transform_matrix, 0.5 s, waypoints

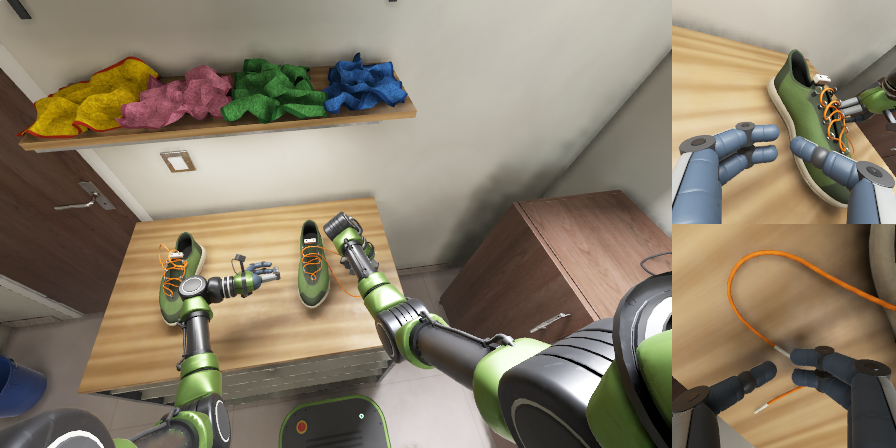R 560 -158 898, 4 0 -100, 41 91 1, 13, tips 0 -16 129, 12 14 131, -12 14 131. L 558 121 979, 58 -65 -50, -50 -76 41, 10, tips 0 15 130, 12 -13 131, -12 -13 131. Base. Camera 108 -10 1785, 59 -9 -80, -15 -99 0
right matrix: -0.909 0.415 0.045 0.560 0.415 0.910 -0.005 -0.158 -0.043 0.014 -0.999 0.898; gripper: 0.013; thumb: 0.000 -0.016 0.129; index: 0.012 0.014 0.131; middle: -0.012 0.014 0.131
left matrix: 0.648 -0.498 0.576 0.558 -0.010 -0.762 -0.648 0.121 0.761 0.414 -0.499 0.979; gripper: 0.010; thumb: 0.000 0.015 0.130; index: 0.012 -0.013 0.131; middle: -0.012 -0.013 0.131
base: 0.000 0.000 0.000

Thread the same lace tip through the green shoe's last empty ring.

right matrix: -0.325 0.888 0.325 0.548 0.943 0.329 0.043 -0.163 -0.069 0.321 -0.945 0.909; thumb: 0.000 -0.015 0.129; index: 0.012 0.015 0.130
left matrix: 0.647 -0.500 0.576 0.558 -0.010 -0.761 -0.649 0.122 0.762 0.414 -0.497 0.979; gripper: 0.011; thumb: 0.000 0.014 0.130
